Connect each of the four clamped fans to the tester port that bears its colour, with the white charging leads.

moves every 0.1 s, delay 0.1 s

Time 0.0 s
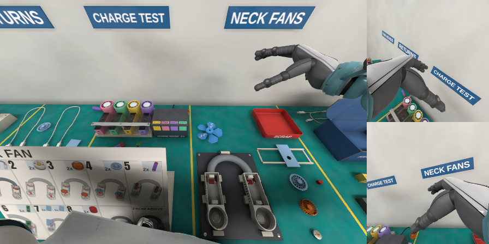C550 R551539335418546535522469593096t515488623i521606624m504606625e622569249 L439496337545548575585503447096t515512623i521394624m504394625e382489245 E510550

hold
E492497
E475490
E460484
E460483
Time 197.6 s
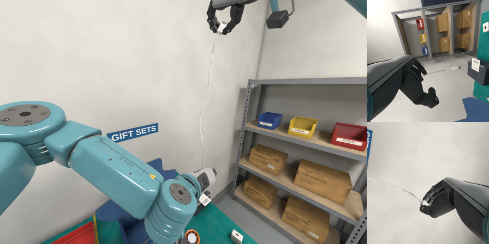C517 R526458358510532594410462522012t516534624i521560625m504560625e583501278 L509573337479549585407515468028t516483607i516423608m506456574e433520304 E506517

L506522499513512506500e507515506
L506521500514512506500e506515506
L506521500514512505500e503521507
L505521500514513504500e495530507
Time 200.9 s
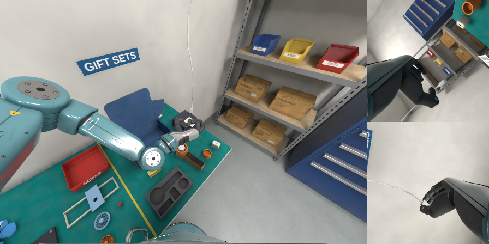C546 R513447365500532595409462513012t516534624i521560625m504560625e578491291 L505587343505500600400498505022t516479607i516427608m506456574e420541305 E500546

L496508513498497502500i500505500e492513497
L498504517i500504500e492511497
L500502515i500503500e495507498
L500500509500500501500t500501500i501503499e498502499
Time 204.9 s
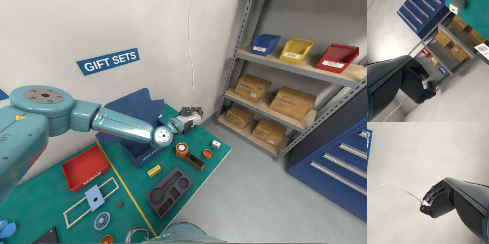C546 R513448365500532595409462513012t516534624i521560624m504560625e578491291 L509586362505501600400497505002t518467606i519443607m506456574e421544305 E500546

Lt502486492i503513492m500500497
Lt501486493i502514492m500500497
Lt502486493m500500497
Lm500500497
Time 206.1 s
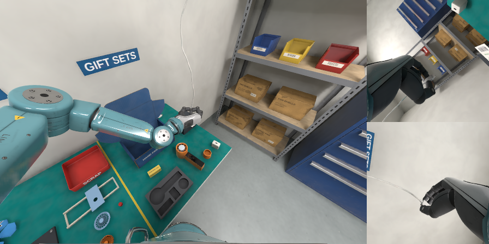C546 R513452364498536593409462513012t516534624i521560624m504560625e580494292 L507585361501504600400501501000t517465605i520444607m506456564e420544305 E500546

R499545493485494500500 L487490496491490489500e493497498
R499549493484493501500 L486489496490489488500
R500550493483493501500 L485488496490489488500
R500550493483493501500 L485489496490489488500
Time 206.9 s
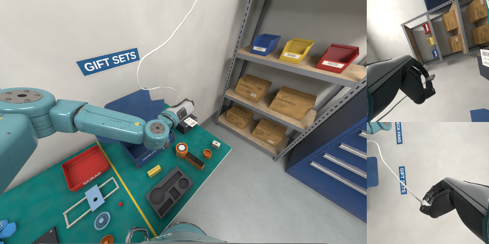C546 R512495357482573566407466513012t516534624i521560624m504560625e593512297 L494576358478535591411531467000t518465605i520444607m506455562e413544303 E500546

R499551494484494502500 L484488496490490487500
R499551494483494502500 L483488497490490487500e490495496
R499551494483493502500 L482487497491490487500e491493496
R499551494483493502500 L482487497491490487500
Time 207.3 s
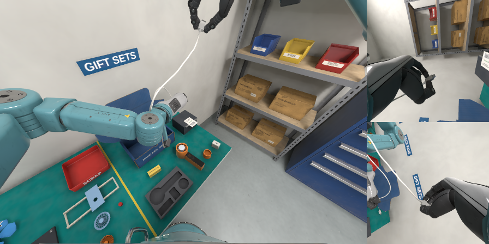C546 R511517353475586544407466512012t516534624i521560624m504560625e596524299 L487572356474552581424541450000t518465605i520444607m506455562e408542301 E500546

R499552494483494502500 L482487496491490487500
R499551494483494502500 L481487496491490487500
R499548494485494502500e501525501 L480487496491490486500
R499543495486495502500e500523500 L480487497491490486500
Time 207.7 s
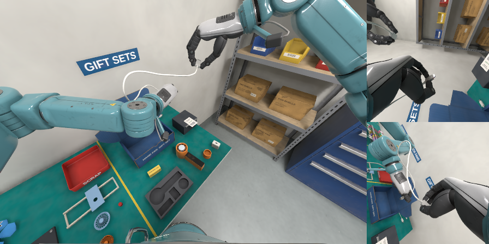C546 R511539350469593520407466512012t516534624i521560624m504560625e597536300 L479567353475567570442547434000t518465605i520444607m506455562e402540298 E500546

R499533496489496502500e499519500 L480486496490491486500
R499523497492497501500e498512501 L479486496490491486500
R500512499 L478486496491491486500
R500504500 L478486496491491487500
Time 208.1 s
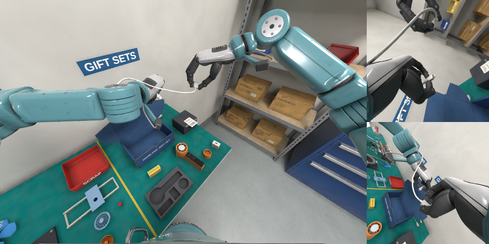C546 R510552348466594504407466512012t516534624i521560624m504560625e597542300 L470562351482581556462547421000t518465605i520444607m506455562e396538293 E500546

R500500500500500500500 L477485496490491487500
L476485496490491486500
L477486496490492487500
L478487496491493488500t504486493
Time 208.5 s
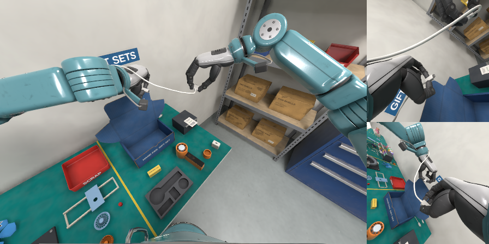C546 R510552348466594504407466512012t516534624i521560624m504560625e597542300 L460555348495591541484540410000t518465605i520444607m506455562e389536288 E500546

R500500500 L483490496493495491500e489492488
L489493498496496494500
L494496499498498497500
hold
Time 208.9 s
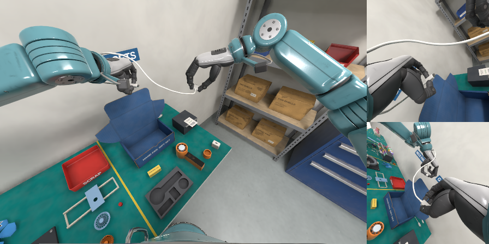C546 R510552348466594504407466512012t516534624i521560624m504560625e597542300 L455552347502594535493535406000t519465605i520444607m506455562e385535284 E500546

hold
hold
B498502502
B493508510
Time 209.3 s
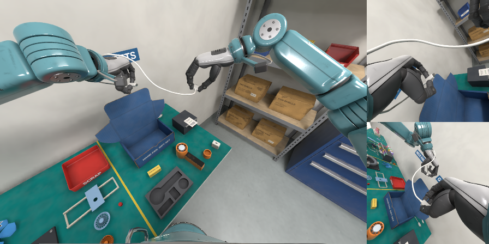C546 R510552348466594504407466512012t516534624i521560624m504560625e597542300 L455552347502594534493534406000t520465605i520444607m506455562e385534284 E500546

B485516523
B477525536
B469533547
B463540556
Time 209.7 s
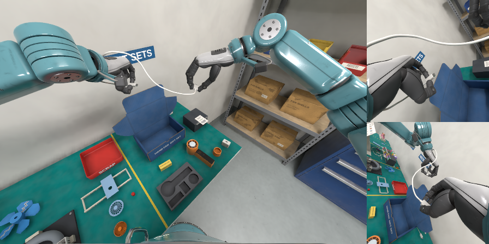C546 R510552348466594504407466512012t516534624i521560624m504560625e596542300 L455552347502594534493534406000t520465605i520444607m506455562e384534283 E500546

B458543561
B456544564
B457544564
B459542561
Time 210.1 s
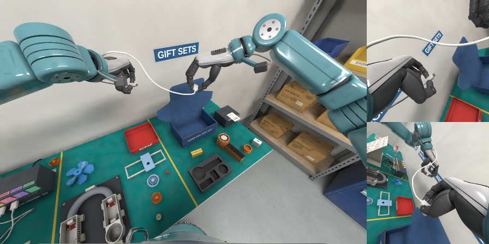C546 R510552348466594504407466512012t516534624i521560624m504560625e601542300 L455552347502594534493535406000t520465605i520444607m506455562e389534289 E500546

B463538555
B469532546
B477525536
B486516523
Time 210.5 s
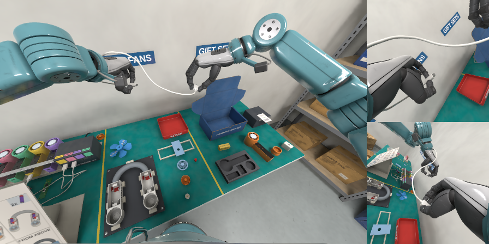C546 R510552348467594504407466512012t516534624i521560624m504560625e597542301 L455552347503594535493535406000t520465605i520444607m506455562e385535284 E500546

B494507510
B500506507
B503515516
B503529530
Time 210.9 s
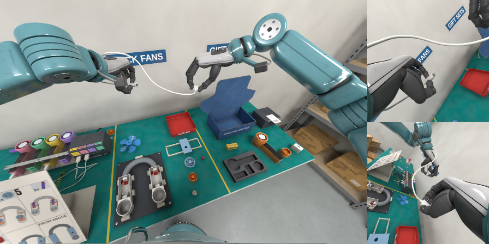C546 R510552348466594504407465512012t516534624i521560624m504560625e597542299 L455552347502594534493534406000t520465605i520444607m506455562e385534285 E500546

B503542542
B503551551
B503558558
B503562563
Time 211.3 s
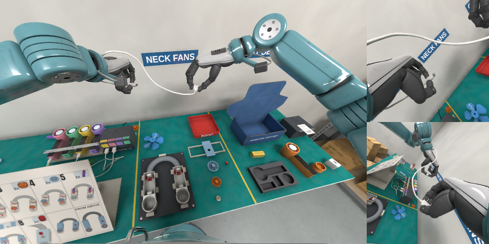C546 R510552348466594504407466512012t516534624i521560624m504560625e601542297 L455552347502594534493534406000t520465605i520444607m506455562e389534286 E500546

B503562564
B503560562
B503556557
B503549550
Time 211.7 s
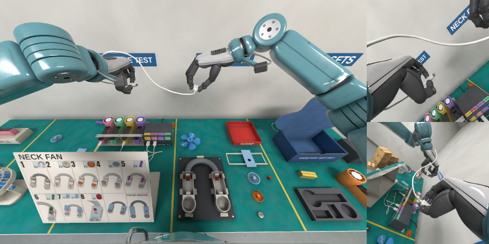C546 R510552348466594504407466512012t516534624i521560624m504560625e601542298 L455552347502594534493534406000t520465605i520444607m506455562e389534285 E500546

B503540541
B503529530
Lt501487494i502515491 B502516517
hold
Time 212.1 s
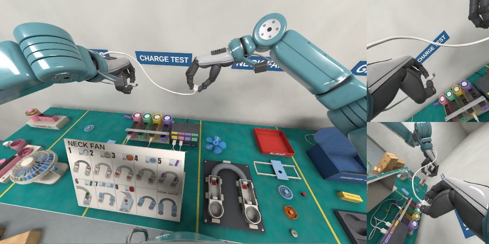C546 R510552348467594504407466512012t516534624i521560624m504560625e598542300 L455552347503594534493534406000t520465605i520444608m506455562e386534283 E500546

hold
hold
hold
hold
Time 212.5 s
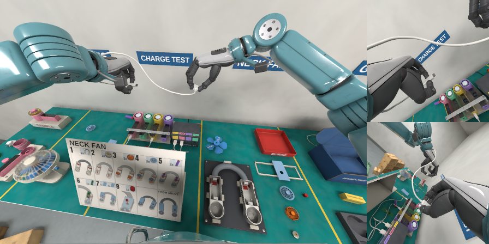C546 R510552348466594504407466512012t516534624i521560624m504560625e597542300 L455552347502594534493534406001t519465606i519444608m506455562e385534284 E500546

hold
hold
hold
hold
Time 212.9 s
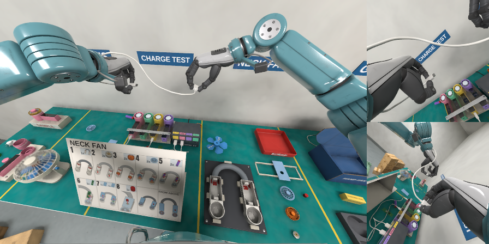C546 R510552348466594504407466512012t516534624i521560624m504560625e597542300 L455552347502594534493534406001t519465606i519444608m506455562e385534284 E500546

R499504501 L500503498497500500500
R498509503 L502505496494501501500
R496515505 L502509494490502502500
R494519506500501500500 L503512492486502502500
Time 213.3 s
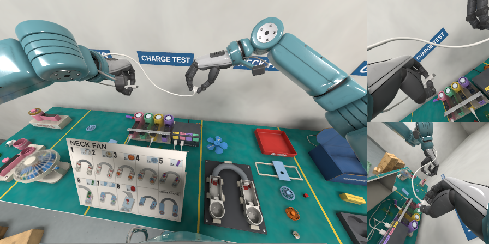C546 R509557349466594504407466512012t516534624i521560624m504560625e596544301 L455555344501597524491524403001t519465606i519444608m506455562e385534284 E500546

R493523508 L503514491484502502500
R492528509500501500500 L503515490483503503500
R491530509500501500500 L503517490482503503500
R490532510 L504517490482502502500
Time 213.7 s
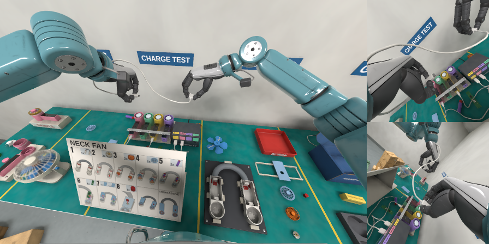C546 R506567352466594504407466513012t516534624i521560624m504560625e593550301 L457561340499600502487502401001t519465606i519444608m506455562e389534288 E500546

R491532510500501500500 L503517489482502502500
R491531510e491512501 L503516489482503503500
R491529509501501500500 L504516490482503503500
R492527509501502500500 L504517490483502503500
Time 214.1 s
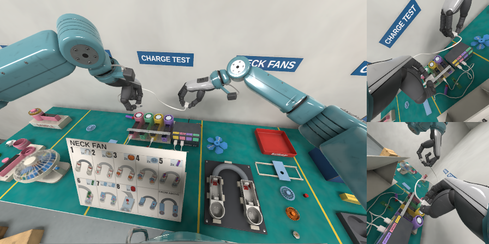C546 R502580356466594505407466514012t516534624i521560624m504560625e588555302 L458568334495597476484475404001t519465606i519444608m506455562e393535291 E500546

R493523508 L503516490484502502500
R495519506 L502514491486502502500
R496513504 L502510494490502502500e507500505
R497509503 L502507496493501501500
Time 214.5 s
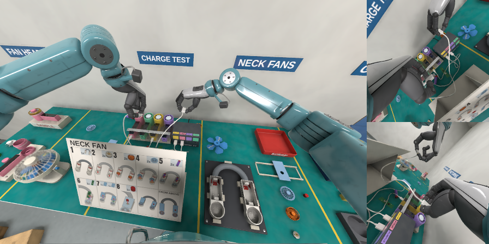C546 R499588359466594506407466515012t516534624i521560624m504560625e585559302 L459574330491589456482455413001t519465606i519444608m506455562e397536294 E500546

L501503498
hold
Ri500491497
hold
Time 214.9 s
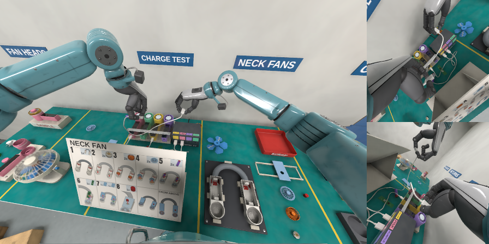C546 R499589359466594506407466515012t516534624i521560625m504561625e584560302 L459574329491588454482453413001t519465606i519444608m506455562e397536295 E500546

hold
hold
hold
hold
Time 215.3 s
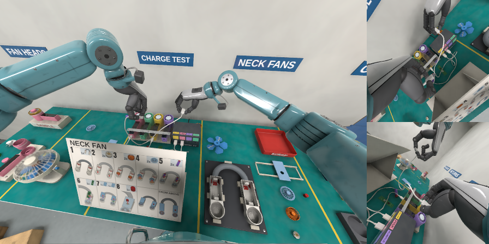C546 R499589359466594506407466515012t516534624i522561625m504561625e584560302 L459574329491588454482453413001t519465606i519444608m506455562e397536295 E500546

hold
hold
hold
hold
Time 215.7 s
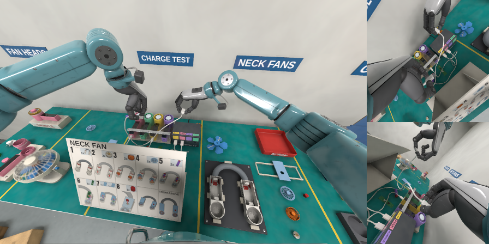C546 R499589359466594506407466515012t516534624i522561625m504561625e584560302 L459574329491588454482453413001t519465606i519444608m506455562e397536295 E500546

hold
hold
hold
hold
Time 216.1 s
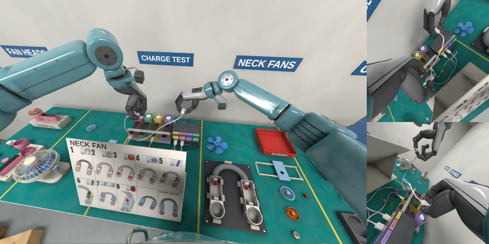C546 R499589359466594506407466515012t516534624i522561625m504561625e584560302 L459574329491588454482453413001t519465606i519444608m506455562e397536295 E500546

hold
hold
hold
hold
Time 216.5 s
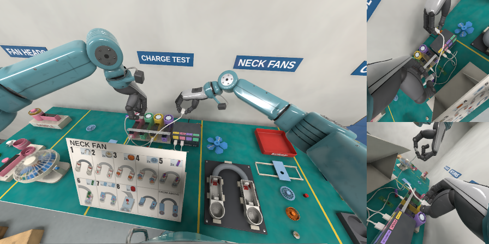C546 R499589359466594506407466515012t516534624i522561625m504561625e584560302 L459574329491588454482453413001t519465606i519444608m506455562e397536295 E500546

Le499493499
Le497482497
Le498473496
Le499469495
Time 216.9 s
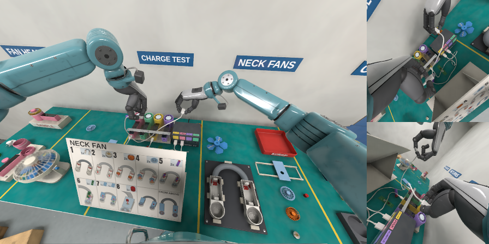C546 R499589359466594506407466515012t516534624i522561625m504561625e584560302 L459574329491588454482453413001t519465606i519444608m506455562e397530294 E500546

Le501469495
Re500499500 Le502471494
Le505464493
L500499500e506465492
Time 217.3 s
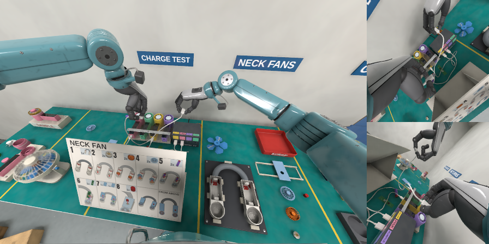C546 R499589360466594506407466515012t516534624i522561625m504561625e584559302 L459574329491588454482453413001t519465606i519444608m506455562e397517291 E500546

Le507471493
R500500500 Lt500486493e509471493
Le512473494
Le509481495
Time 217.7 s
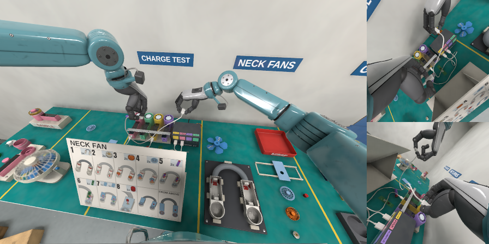C546 R499590360466594506407466515012t516534624i522561625m504561625e584560302 L459575330491588454482453413000t518465606i519444608m506455562e401505288 E500546

hold
hold
hold
hold
hold
